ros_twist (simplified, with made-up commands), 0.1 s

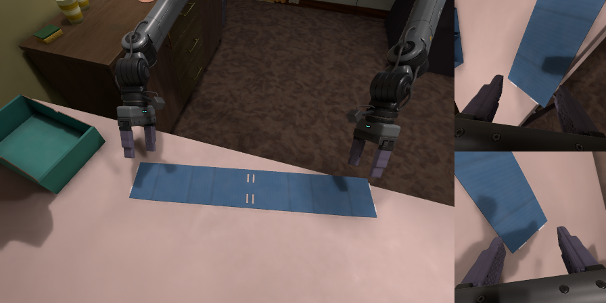R 514 -320 79, 69 6 -72, 69 -33 64, 74. L 519 294 77, 65 -8 -76, -75 -22 -62, 74. Base. Camera 856 -46 641, -53 -5 -84, -8 100 0

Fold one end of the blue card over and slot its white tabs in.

right_twist: {linear: {x: 0.012, y: 0.007, z: -0.055}, angular: {x: 1.03, y: 0.04, z: -1.30}}
right_gripper: {position: 0.074}
left_twist: {linear: {x: 0.013, y: 0.046, z: -0.046}, angular: {x: -1.05, y: -0.05, z: 1.53}}
left_gripper: {position: 0.074}
cmd_vel: {linear: {x: 0.000, y: 0.000}, angular: {z: 0.00}}
